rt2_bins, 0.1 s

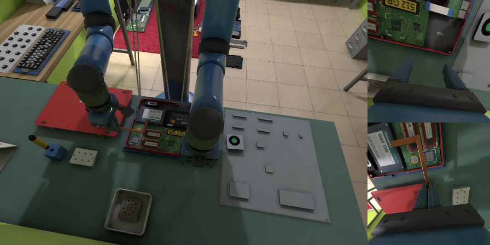R 441 -27 66, 0 0 -100, 99 15 0, 7. L 471 273 62, 1 0 -100, -19 98 0, 76. Base. Camera 681 287 633, -50 -14 -86, -30 95 2

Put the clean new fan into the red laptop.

0 128 128 128 128 128 128 255 113 140 127 128 128 128 49 128 128 128
